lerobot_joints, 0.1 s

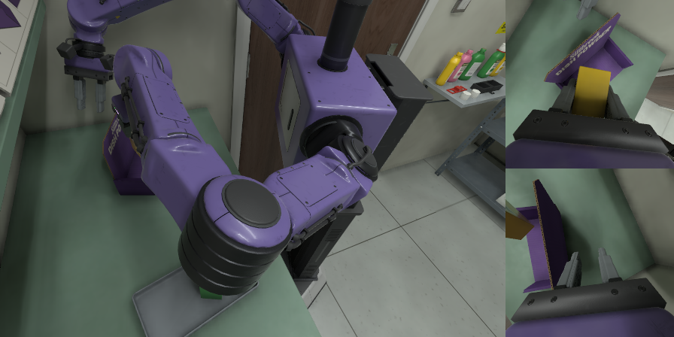R joints 134 -5 14 65 37 -67 107, 638 -41 178, 13 42 -90, 98 5 17, 34. L joints 120 45 75 116 83 70 0, 489 56 199, 31 -38 -87, -77 -64 0, 49. Torso joints 763. Base. Camera 278 560 616, -10 -67 -74, -99 4 10
{"right_j1.pos": 133.5, "right_j2.pos": -4.8, "right_j3.pos": 14.4, "right_j4.pos": 64.6, "right_j5.pos": 36.6, "right_j6.pos": -67.0, "right_j7.pos": 107.4, "right_grip.pos": 36, "left_j1.pos": 119.8, "left_j2.pos": 45.4, "left_j3.pos": 75.4, "left_j4.pos": 115.7, "left_j5.pos": 82.8, "left_j6.pos": 70.0, "left_j7.pos": 0.4, "left_grip.pos": 52, "t1.pos": 763.1, "forward.pos": 0.0, "left.pos": 0.0, "turn_left.pos": 0.0}

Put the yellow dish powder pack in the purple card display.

{"right_j1.pos": 133.6, "right_j2.pos": -4.7, "right_j3.pos": 14.5, "right_j4.pos": 64.8, "right_j5.pos": 36.6, "right_j6.pos": -66.9, "right_j7.pos": 107.4, "right_grip.pos": 36, "left_j1.pos": 116.7, "left_j2.pos": 39.4, "left_j3.pos": 77.9, "left_j4.pos": 110.2, "left_j5.pos": 88.0, "left_j6.pos": 68.7, "left_j7.pos": -11.2, "left_grip.pos": 42, "t1.pos": 763.2, "forward.pos": -0.1, "left.pos": 0.0, "turn_left.pos": 0.0}
